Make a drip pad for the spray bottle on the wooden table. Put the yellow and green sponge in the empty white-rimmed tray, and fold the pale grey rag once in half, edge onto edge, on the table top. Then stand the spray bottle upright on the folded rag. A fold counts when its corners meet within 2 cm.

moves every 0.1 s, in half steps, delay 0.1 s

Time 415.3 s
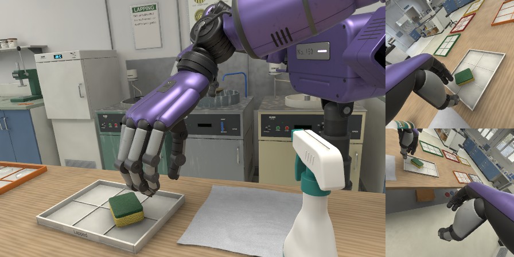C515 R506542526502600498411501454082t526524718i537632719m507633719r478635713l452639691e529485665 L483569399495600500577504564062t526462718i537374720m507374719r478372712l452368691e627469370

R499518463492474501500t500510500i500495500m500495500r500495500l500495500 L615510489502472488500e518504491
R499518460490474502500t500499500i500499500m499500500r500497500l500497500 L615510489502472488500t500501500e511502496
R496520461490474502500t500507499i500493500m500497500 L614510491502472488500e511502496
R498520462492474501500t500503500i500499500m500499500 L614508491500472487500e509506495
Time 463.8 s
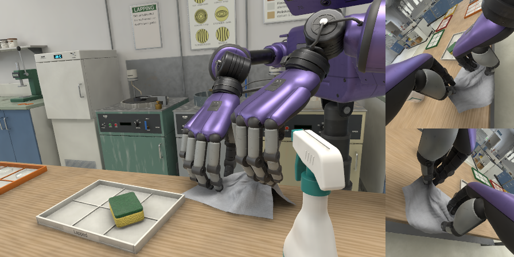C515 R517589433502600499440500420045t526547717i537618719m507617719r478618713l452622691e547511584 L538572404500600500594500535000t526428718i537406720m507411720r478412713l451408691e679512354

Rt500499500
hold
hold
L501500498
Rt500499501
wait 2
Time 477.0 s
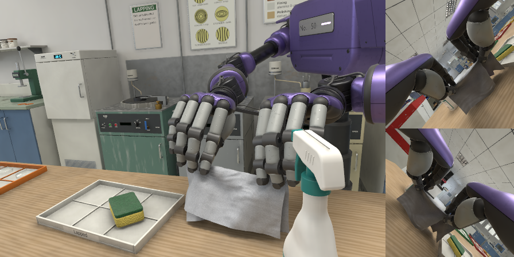C515 R503565400463571440487433427000t526570718i537591721m507586719r478588713l452592691e555525587 L537564376460570440561569540000t526428717i537406720m507411719r478412713l451408691e688524361

hold
hold
hold
hold
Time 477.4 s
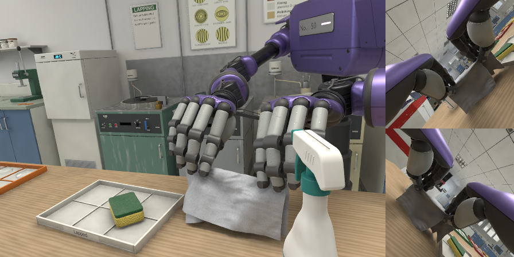C515 R503566399462570439487431429000t526570718i537591721m507586719r478588713l452592691e557528587 L537565376461570440561569540000t526428717i537406720m507411719r478412713l451408691e689524361

R503496500 L508498496
L509498495499500502500
R503498500
hold
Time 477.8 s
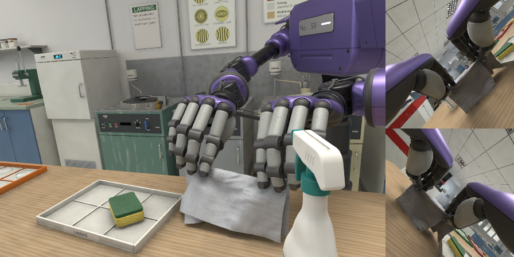C515 R503565399462570439487431429000t526570718i537591721m507586719r478588713l452592691e557528587 L538565376460570440561569540000t526428717i537406720m507411719r478412713l451408691e689523360

L505496497
hold
hold
hold
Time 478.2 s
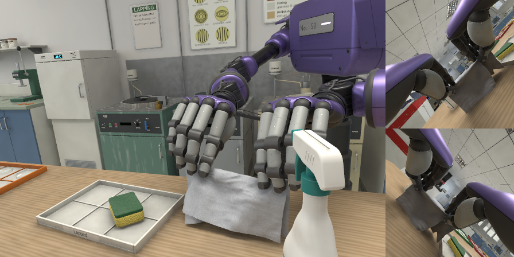C515 R503565399462570439487431429000t526570718i537591721m507586719r478588713l452592691e557528587 L538565376460569440561569540000t526428717i537406720m507411719r478412713l451408691e689523361

hold
R505498504 L507498501
R516500518 L518502515
R526502534501500498500 L529506531
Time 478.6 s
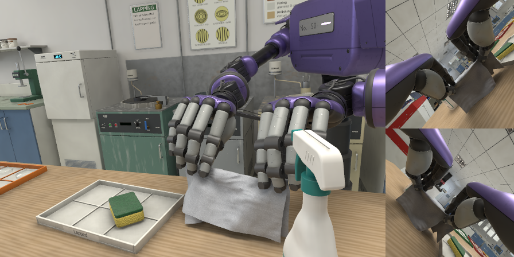C515 R504566400462570439487431429000t526570718i537591721m507586719r478588713l452592691e556529589 L539565377460570440561569540000t526428717i537406720m507411719r478412713l451408691e689524361

R533506545503500497500 L536508545
R534510546 L537510546497498500500
R536518545504498498500 L536516545
R534520544505498497500 L534518544499500502500e491568529
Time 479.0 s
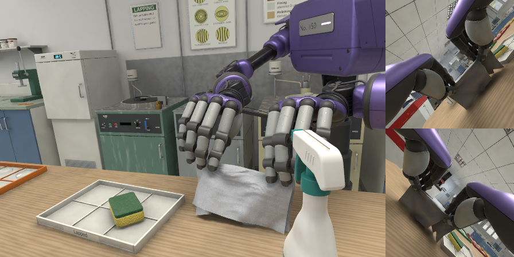C515 R509567409462570440486432429000t526570718i537592721m507586719r478588713l452592691e553534597 L545567386460568439560570539000t526428717i537406720m507411719r478412713l451408691e691531363

R534522544505498497500 L533520545e491562526
R534524544505498497500 L534524544e494566532
R531530541505498497500 L531530541e493566533
R531532538e486498530 L529532540
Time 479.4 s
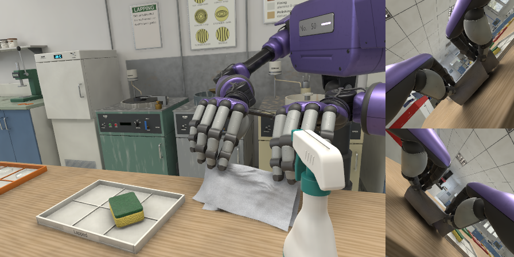C515 R516572419463572441485433427000t526570718i537592721m507586719r478588713l452592691e550539607 L551572396459567439559571538000t526428717i537406720m507411719r478412713l451408691e692541368

R529538537505498497500e489502529 L529536540498500499500
R528540536e494510529 L529540537
R528540536507498498500e497514529 L528542536
R528538536e498514527 L525540536
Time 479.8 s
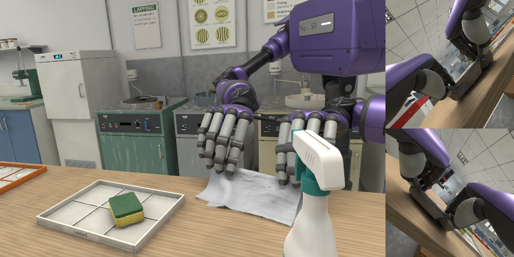C515 R521580427464574443484435426000t526570718i537592721m507586719r478588713l452592691e549543615 L557580404458566438559572537000t526428717i537406720m507411719r478412713l451408691e695551374

R526534532505498497500e497510526 L524534533
R521526528e496506520 L521528528501500498500
R513514516 L511516515
L505506504
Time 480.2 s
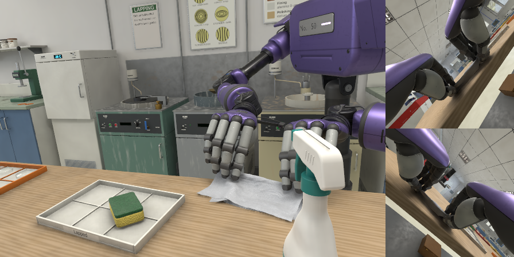C515 R526586434465575444484436425000t526570718i537592721m507586719r478588713l452592691e549548622 L561587411459566438559572537000t526428717i537406720m507411719r478412713l451408691e698559380

hold
R503500500
hold
hold
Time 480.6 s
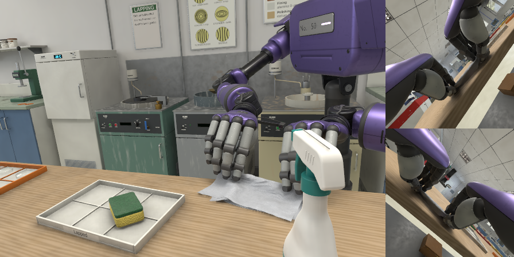C515 R526587434466576444484437424000t526570718i537592721m507586719r478588713l452592691e549548622 L561587411459567438559571538000t526428717i537406720m507411719r478412713l451408691e698559380

R502498501 L502498501
L502496501
R503498503
L503498503
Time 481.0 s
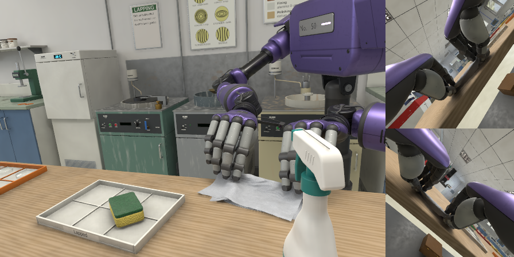C515 R526586434466576444484437424000t526570718i537592721m507586719r478588713l452592691e549547622 L561587411459567438559571538000t526428717i537406720m507411719r478412713l451408691e697559380

hold
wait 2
Rt504537485i498478491m501493496r500501500l500501500 Lt504466486i498520492m500509495r500499500l500499500
Rt503520492i499490495m500502498r499507500l500507500 Lt502483492i499509495m500500497r500493501l500493500
Rt501499498i499507499m500514500r500511499l498513500 Lt501504499i499495499m500489500r500488500l500492499
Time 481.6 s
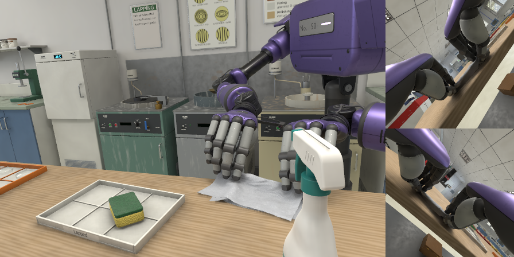C515 R526586434466576444484437424000t526570718i537592721m507586719r478588713l452592691e549547622 L561587411459567438559571538000t526428717i537406720m507411719r478412713l451408691e697560380

Rt500489500i499510499m500516501r500516500l500512500 Lt500513500i500490499m501485500r500485500l501489500
Rt501486501i499513499m500517502l500510500 Lt500516502i500490500m500485501r500489500l500489500
Ri500509500m500507501l501506500 Lm500492501
Rt500497500i500504500 Lt500505501i500498500m500498500l500495500
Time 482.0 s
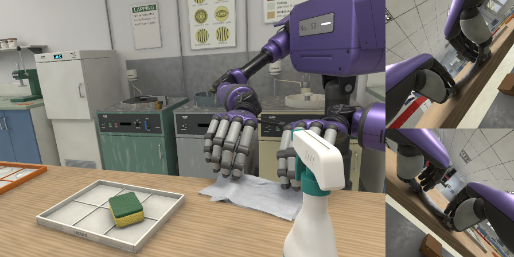C515 R526586434466576444484437424014t526562717i537601719m507603719r478604713l451606691e549547622 L561587411459567438559571538014t526437717i537397719m507397719r478396713l452396691e697560380

Lt500504501i500501500m500501500
Rt500498501i500499500 Lt500504501
Lt500505501
Rt500498501
hold
L503502500t500505501
R505496504t500496501i500501500m500501500r500501500l500501500 L506498505497500503500t500508502i500498500m500498500r500498500l500499500
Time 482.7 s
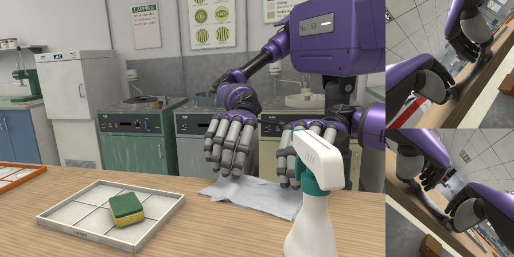C515 R526586435466576444484437424019t526560718i536605719m507605719r478606713l452609691e548547622 L561586411459567438559571538017t526439717i537396719m507395719r478395713l452391691e697560380

R511488515t500495501 L514492517492500506500
R518476525r500501500 L521486528485500509500m500499500r500499500
R523468529t500498500 L523480532484500510500t501504501
R514458524t500501499 L516472521484500510500t500499499
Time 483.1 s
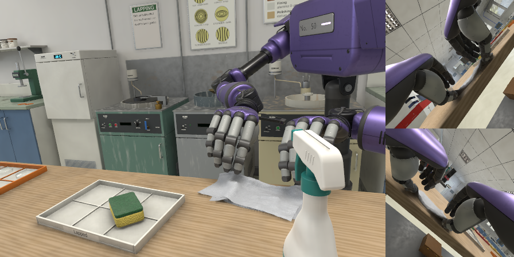C515 R528583438465575444484437424024t526556718i537606719m507606719r478607713l451610691e548547625 L564583415455559433555577532026t526446719i537394719m507394719r478393713l452390691e699563383

R494446516504500498500t500502499e467442512 L505464504485500509500t500496499
R466440513506500492500e454406506 L485460480t500503499i500493500m500493500r500493500l500492500
R435444516511502486500 L461466453504500498500t500512499i500485500m500485500r500486500l500485500e457474470
R412456518517502483500 L444470433511500493500r500486500l500486500e452460458
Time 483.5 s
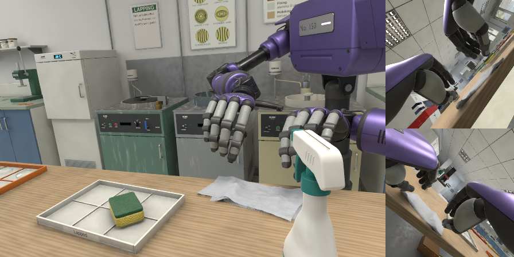C515 R524572443467578446481439423023t526557718i537606719m507606719r478607713l452610691e542538629 L562575414453551428551582525030t526446718i537390719m507390719r478389713l452386691e698564384

R402464518517502480500 L437470425512500492500t500508500e452452458
R404464519515504482500 L440464425512500492500e456446456
R413464521514506483500 L448462428514502493500
R419466519513506485500 L454460433512504492500
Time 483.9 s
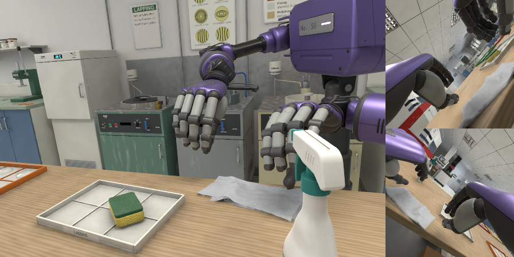C515 R505567447478588457472452417023t526557718i537606719m507606719r478607713l451610691e533508628 L548570398457562434558575534052t526457718i537379719m507379719r478378713l452375691e690551373

R432472514510506490500e500420474 L466454441509506492500e493444468
R447476511508506494500e503466477 L479448447509508492500e509438471
R463482511507504495500e505496478 L491446451509510492500e510418469
R476486506e504508485 L499450457506510492500e517442483
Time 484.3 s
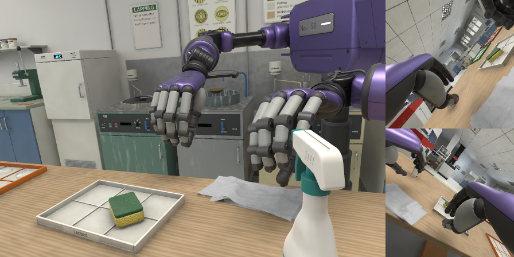C515 R490562451486593465466463414023t526557718i537606719m507606719r478607713l451610691e532488624 L540560385461574446568563538052t526457718i537379719m507379719r478378713l452374691e691524361

R493494502500504500500e503514490 L504460467504508493500e522494502
Re503518490 L509466474504506495500e517526511
L508464475505506497500e507526511
L503460474507508495500e502524510
